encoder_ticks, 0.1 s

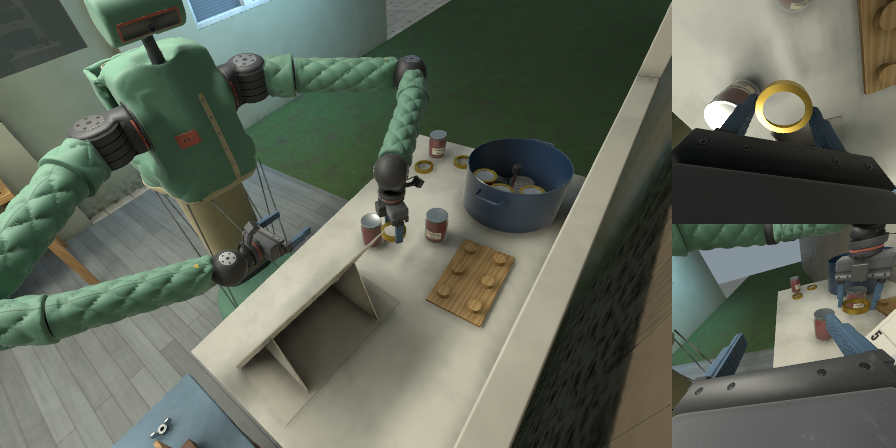R joints 84 52 -106 126 -3 24 -108, 542 17 991, -17 98 -14, 98 17 0, 110. L joints 78 54 -87 113 81 -87 123, 706 246 896, 1 0 -100, 90 -45 0, 71. Torso joints 651. Base. Camera 1180 -261 1621, -60 40 -70, 66 74 -14
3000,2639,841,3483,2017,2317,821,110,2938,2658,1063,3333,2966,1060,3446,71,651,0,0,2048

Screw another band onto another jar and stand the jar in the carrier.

3000,2638,841,3483,2017,2316,821,110,2943,2683,1083,3398,2982,1029,3626,62,651,0,0,2048
